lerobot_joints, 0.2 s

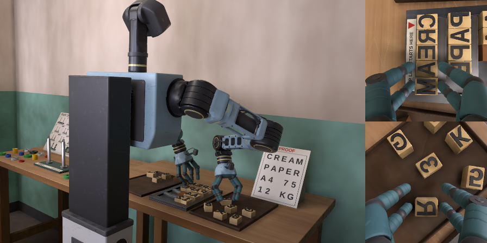R joints 61 34 -89 94 -109 100 105, 384 -181 37, -27 -30 -91, -74 67 0, 47, tips 19 -32 131, 19 31 131, -19 31 131, -19 -32 131. L joints 90 32 -124 100 -93 32 -114, 453 46 46, 10 -40 -91, -99 0 -11, 36, tips 19 26 131, 19 -26 131, -19 -26 132, -19 27 132. Torso joints 787. Base. Camera -718 -772 484, 79 60 -12, 60 -80 4
{"right_j1.pos": 61.3, "right_j2.pos": 33.5, "right_j3.pos": -88.9, "right_j4.pos": 93.8, "right_j5.pos": -109.2, "right_j6.pos": 100.4, "right_j7.pos": 104.9, "right_grip.pos": 42, "right_thumb_x.pos": 18.6, "right_thumb_y.pos": -31.8, "right_thumb_z.pos": 130.6, "right_index_x.pos": 18.6, "right_index_y.pos": 31.4, "right_index_z.pos": 130.9, "right_middle_x.pos": -18.6, "right_middle_y.pos": 31.2, "right_middle_z.pos": 131.0, "right_ring_x.pos": -18.6, "right_ring_y.pos": -32.1, "right_ring_z.pos": 130.9, "left_j1.pos": 90.2, "left_j2.pos": 31.6, "left_j3.pos": -124.5, "left_j4.pos": 99.8, "left_j5.pos": -92.7, "left_j6.pos": 31.9, "left_j7.pos": -113.8, "left_grip.pos": 32, "left_thumb_x.pos": 18.6, "left_thumb_y.pos": 26.0, "left_thumb_z.pos": 131.2, "left_index_x.pos": 18.6, "left_index_y.pos": -25.9, "left_index_z.pos": 131.0, "left_middle_x.pos": -18.6, "left_middle_y.pos": -26.1, "left_middle_z.pos": 131.5, "left_ring_x.pos": -18.6, "left_ring_y.pos": 26.6, "left_ring_z.pos": 131.6, "t1.pos": 787.1, "forward.pos": 0.0, "left.pos": 0.0, "turn_left.pos": 0.0}

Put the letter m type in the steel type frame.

{"right_j1.pos": 61.3, "right_j2.pos": 33.6, "right_j3.pos": -88.9, "right_j4.pos": 93.8, "right_j5.pos": -109.3, "right_j6.pos": 100.3, "right_j7.pos": 104.9, "right_grip.pos": 42, "right_thumb_x.pos": 18.6, "right_thumb_y.pos": -31.4, "right_thumb_z.pos": 130.6, "right_index_x.pos": 18.6, "right_index_y.pos": 31.6, "right_index_z.pos": 130.9, "right_middle_x.pos": -18.6, "right_middle_y.pos": 31.1, "right_middle_z.pos": 130.6, "right_ring_x.pos": -18.6, "right_ring_y.pos": -32.3, "right_ring_z.pos": 130.9, "left_j1.pos": 89.5, "left_j2.pos": 31.5, "left_j3.pos": -124.1, "left_j4.pos": 99.2, "left_j5.pos": -91.0, "left_j6.pos": 32.4, "left_j7.pos": -115.2, "left_grip.pos": 32, "left_thumb_x.pos": 18.6, "left_thumb_y.pos": 25.9, "left_thumb_z.pos": 131.6, "left_index_x.pos": 18.6, "left_index_y.pos": -25.6, "left_index_z.pos": 130.8, "left_middle_x.pos": -18.6, "left_middle_y.pos": -21.6, "left_middle_z.pos": 131.0, "left_ring_x.pos": -18.6, "left_ring_y.pos": 21.9, "left_ring_z.pos": 130.5, "t1.pos": 787.1, "forward.pos": -0.2, "left.pos": 0.1, "turn_left.pos": 0.0}
